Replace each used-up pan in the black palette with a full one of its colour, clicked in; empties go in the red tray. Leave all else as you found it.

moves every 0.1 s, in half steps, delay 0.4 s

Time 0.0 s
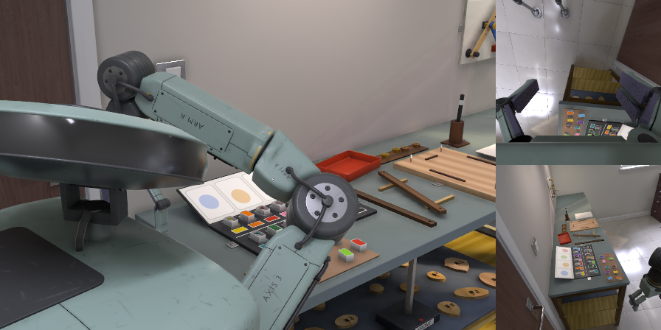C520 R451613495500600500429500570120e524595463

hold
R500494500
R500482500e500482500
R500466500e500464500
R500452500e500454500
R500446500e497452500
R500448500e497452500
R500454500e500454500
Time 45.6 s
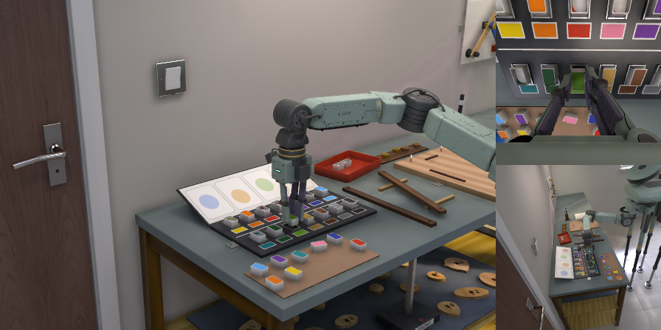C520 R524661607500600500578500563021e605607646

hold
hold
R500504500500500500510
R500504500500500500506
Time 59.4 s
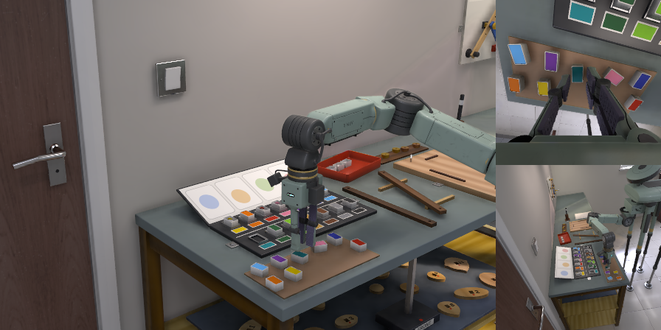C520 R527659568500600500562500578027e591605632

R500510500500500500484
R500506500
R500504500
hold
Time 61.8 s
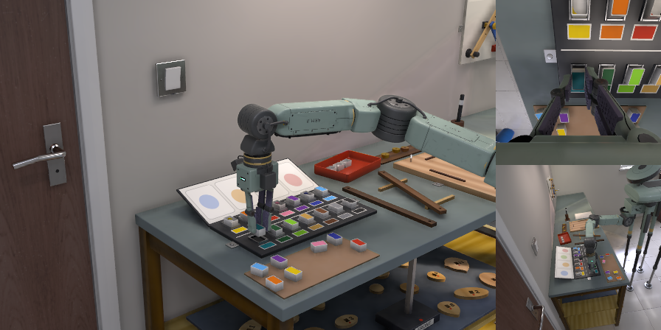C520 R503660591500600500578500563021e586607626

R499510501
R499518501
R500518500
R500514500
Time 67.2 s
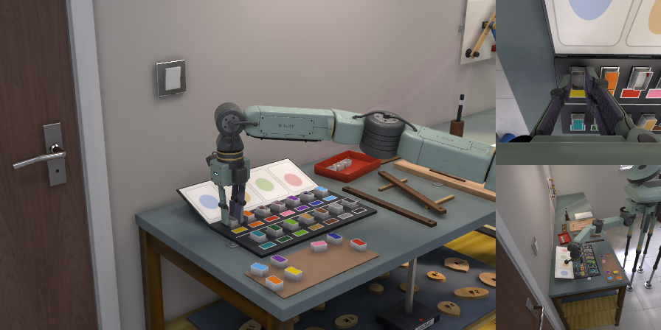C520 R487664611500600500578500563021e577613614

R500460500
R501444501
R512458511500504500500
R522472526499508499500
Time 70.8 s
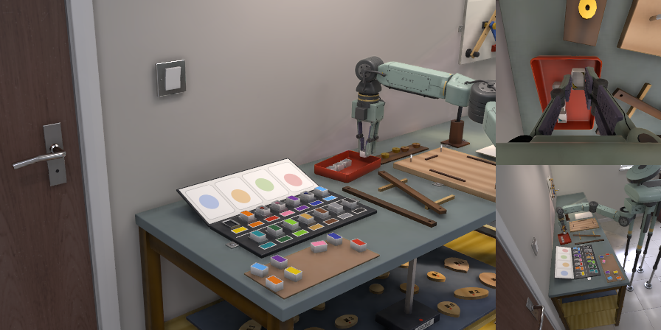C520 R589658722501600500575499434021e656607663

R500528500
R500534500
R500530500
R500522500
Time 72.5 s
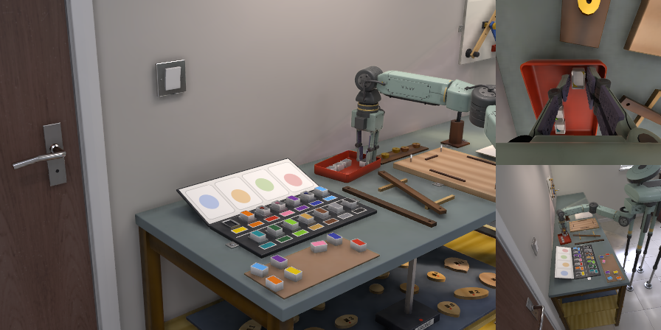C520 R589664722501600500574500433027e657610664

R466498414500484500500e524496498
R462500400499478501500
R459500391499474501500
R459500394499472499500
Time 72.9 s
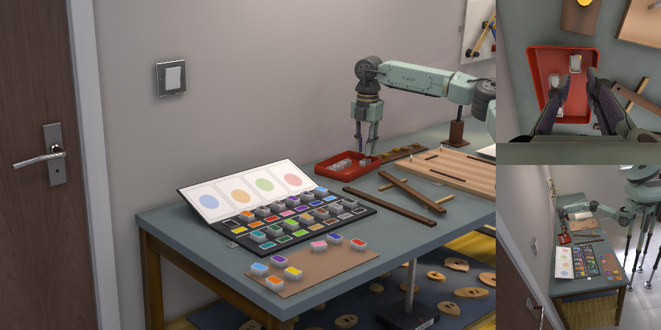C520 R586656716500600500577500436027e658605662

R456500391499470499500
R456500391497470500500
R458500393499470501500
R458500393499470501500
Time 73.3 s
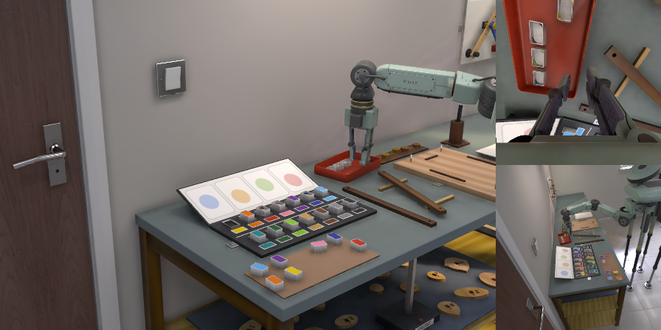C520 R578656694500600501586500449027e662604662

R456500391497470500500
R456500391499470499500
R458500393500470500500
R459500391499470501500
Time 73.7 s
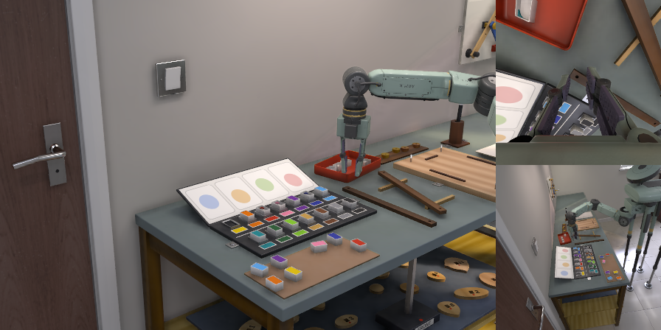C520 R569656672500600501595500469027e659602661

R458500393497472500500
R458500393499472499500e433502490
R456500391500470500500
R459500391499470501500
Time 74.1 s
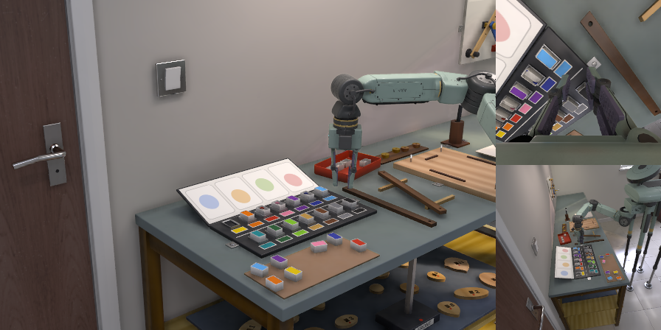C520 R560656648500600501600500491027e651600660

R459500394499470501500
R458500393500470500500
R458500393500470500500
R459500394497472500500
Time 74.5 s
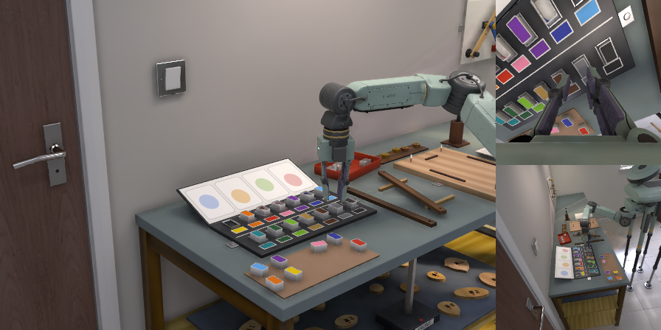C520 R551656625500600501599500513027e637599658

R458500393497472500500
R458500395500472500500
R458500393501470501500e419508444
R459500394499470501500
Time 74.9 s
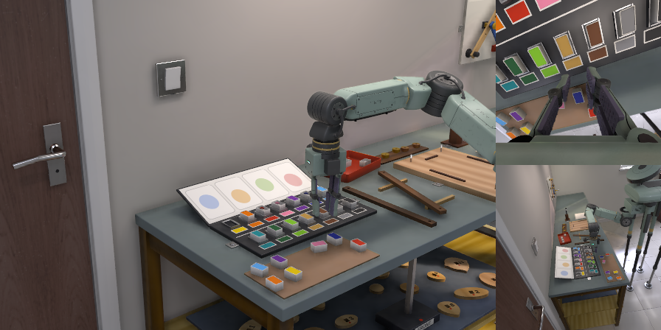C520 R542656602500600501594499534027e620598652

R458500393499472501500
R458500393499474501500
R461504401499478501500
R467510412499484501500
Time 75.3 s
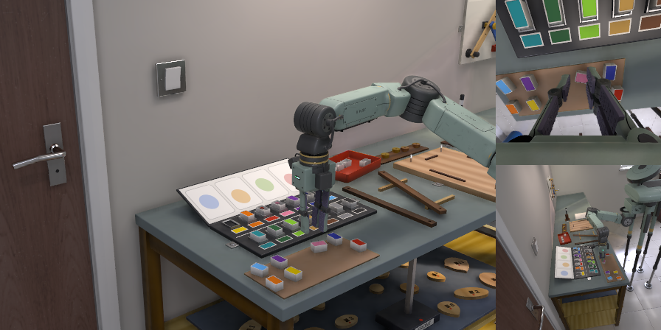C520 R533656579501600501584499554027e602599640

R473516434499488501500
R483518460
R492512485500498500500
R498504496
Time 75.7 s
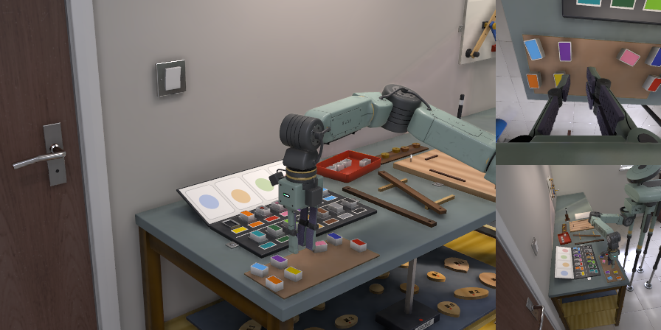C520 R524657557501600500573499568027e587600625

hold
hold
R499510501
R499520501
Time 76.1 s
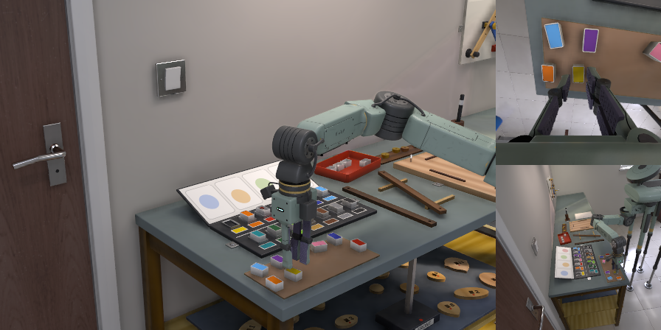C520 R521659550501600500570499571027e581603617

R499526501
R500524500
R500518500
R500510500500500500484
R500506500
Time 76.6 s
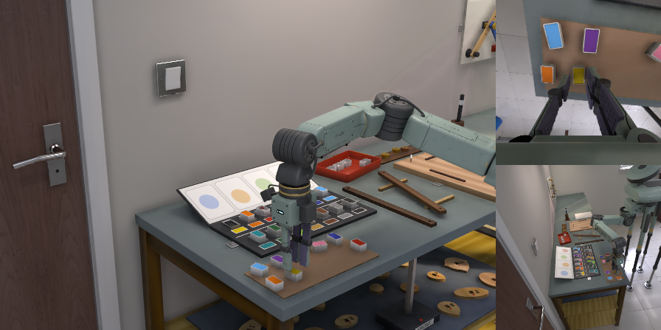C520 R521661550501600500570499571027e581603617

hold
R500502500
hold
hold
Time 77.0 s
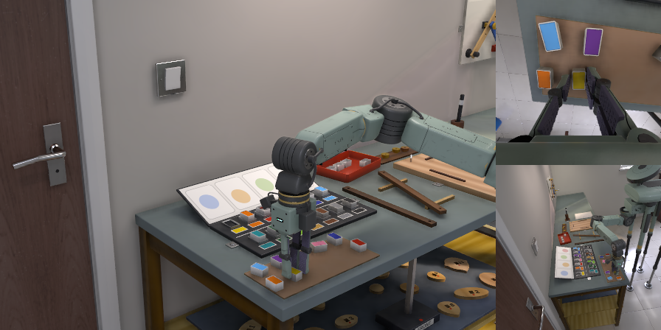C520 R521665550501600500570500571027e581605617

hold
hold
R500488500
R500472500
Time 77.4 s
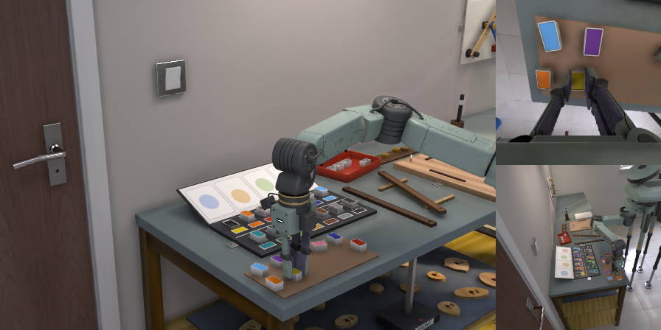C520 R521666550501600500570500571021e581605617

R497454506
R494448516
R479460538500502500500
R467480559500504500500
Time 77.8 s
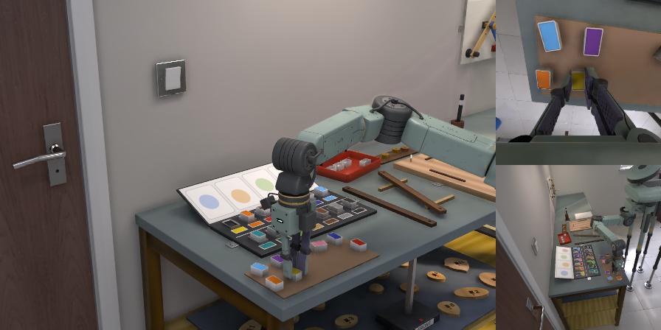C520 R521665550501600500570500571021e581605617

R455494581500504500500
R447498595501504501500
R444500598501506501500
R444502598501506501500
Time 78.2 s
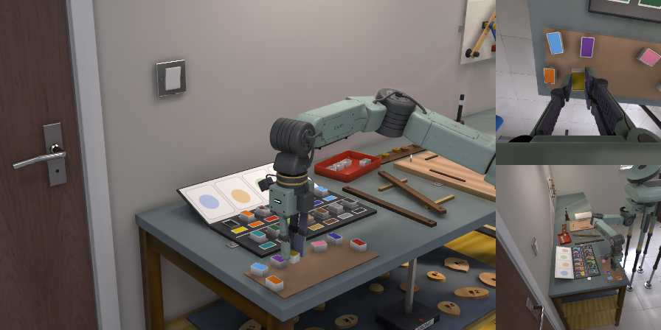C520 R519655553500600500571500571021e582601618

R444502601500506500500
R444500601501506501500
R446500597501506501500
R446500597501506501500
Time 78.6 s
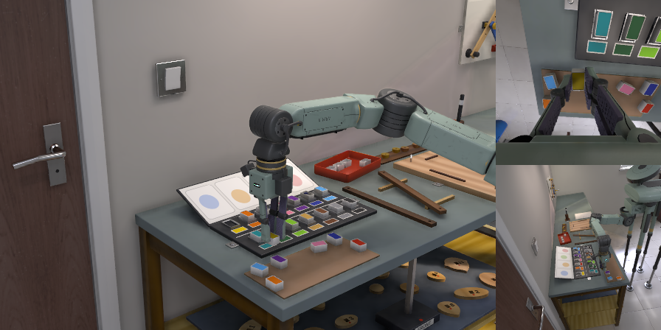C520 R509655572501600500573500568021e584602621

R450500587501504501500
R455502575
R469512551501502501500
R483524530
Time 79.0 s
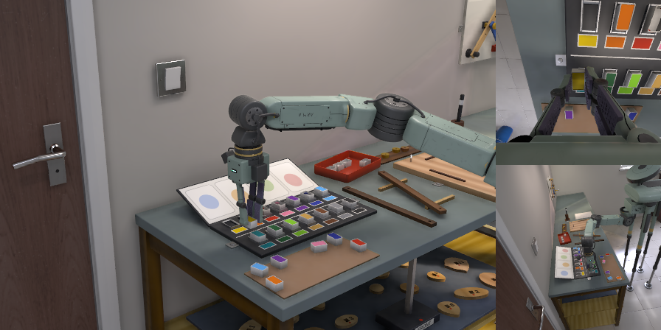C520 R497655594501600500576500565021e582605620

R492526512
R496524502501500501500
R499514499
hold
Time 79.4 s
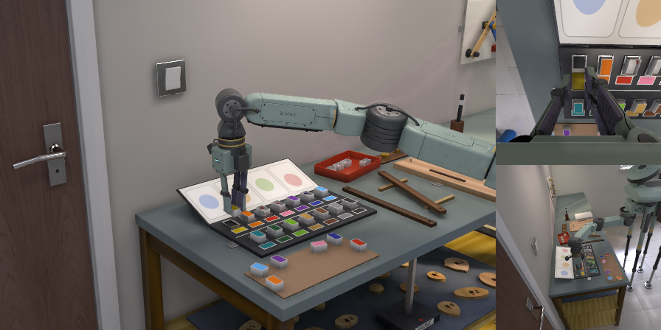C520 R488656610501600499578500563021e577609612

R500500500
hold
R500502500
R500508500
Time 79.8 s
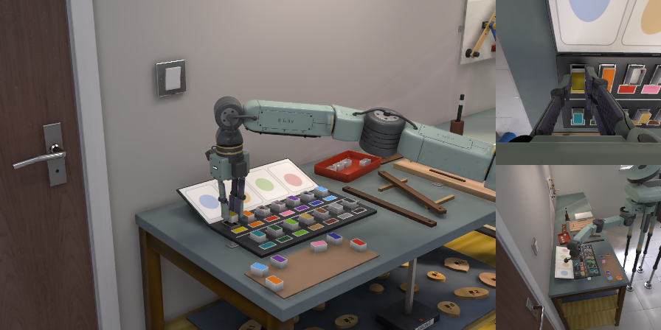C520 R487660611500600500578500563021e576611612

R500516503
R500518503
R499514501
R500508500
hold
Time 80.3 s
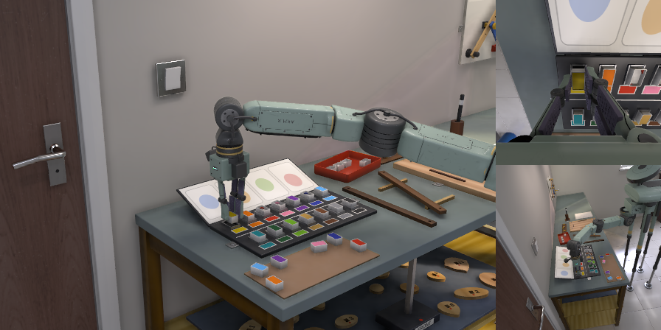C520 R487661611500600500578500563021e577611612

hold
R500504500500500500510
R500504500500500500506
hold
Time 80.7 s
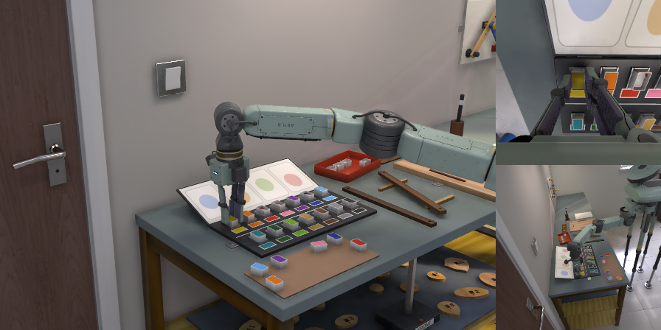C520 R487664612500600500578500563021e577613613

hold
R500496500
R500486500
R500476497
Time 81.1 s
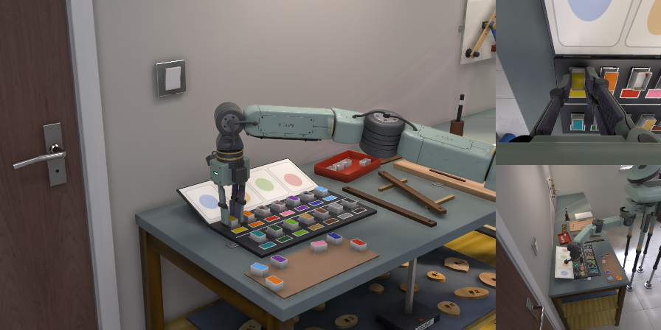C520 R487664612500600500578500563026e577613614

R500480497
R500492500
hold
R499500501500500500485
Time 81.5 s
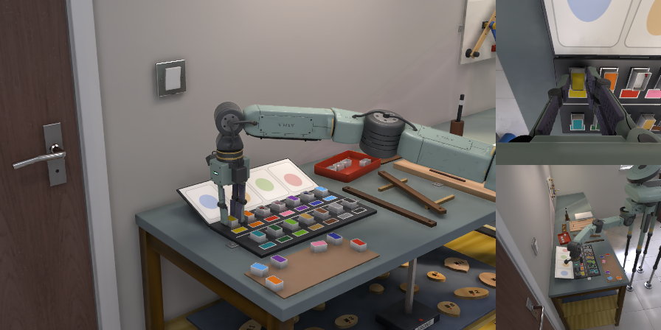C520 R487663612500600500578500563027e577612613

R500500500
hold
hold
hold
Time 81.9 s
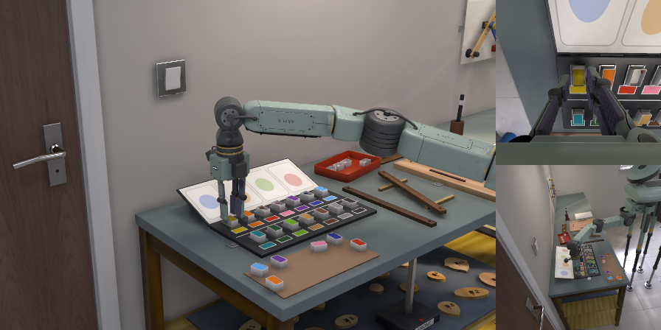C520 R487661612500600500578500563027e577611612

hold
hold
R500506500
R500516500
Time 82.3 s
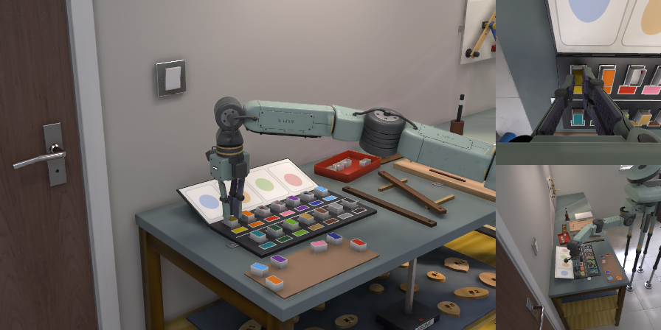C520 R487661612500600500578500563012e577611612

R500530500
R499542501
R499546501
hold
hold
